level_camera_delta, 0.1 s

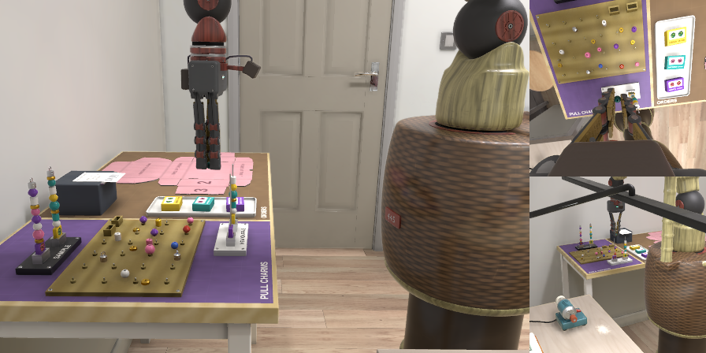R -101 204 847, -1 100 0, 10 0 99, 11. Base. Camera 368, 0 27 96, 100 -1 0

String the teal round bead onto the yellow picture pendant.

R525490528501492499497 B500500500
